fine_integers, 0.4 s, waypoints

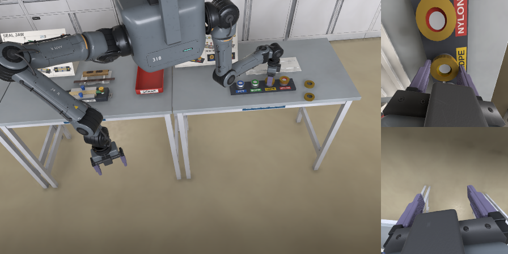R 322 -382 258, 0 0 -100, 0 -100 0, 94. L -44 606 50, 0 0 -100, 79 -61 0, 56. Base. Camera 1060 -261 1265, -61 19 -77, 37 93 -6
32176,-38164,25845,-31414,-4,4,9400,-4417,60635,5034,28153,13912,-37,5642,0,0,0

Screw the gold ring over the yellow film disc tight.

32208,-38161,25854,-31414,-4,-1,9400,-4371,60733,4922,31383,1386,-31,4544,5,11,0
